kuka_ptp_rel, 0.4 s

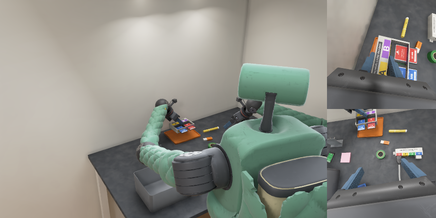R joints 41 61 -43 127 54 -71 -148, 713 -282 225, 55 25 -80, 39 -92 -1, 107. L joints 61 6 -48 48 -106 67 -51, 1052 -79 95, 17 -62 -76, -97 -26 -1, 39. Torso joints 714. Base. Camera -660 577 1150, 84 -27 -46, -31 -95 -2

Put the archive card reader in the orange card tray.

R: PTP_REL {A1 -4.25, A2 9.39, A3 2.76, A4 -2.10, A5 7.11, A6 11.07, A7 -8.39}
R: GRIP(110.0)
L: PTP_REL {A1 0.25, A2 -0.80, A3 0.07, A4 -2.13, A5 0.30, A6 -0.54, A7 -1.37}
L: GRIP(29.5)
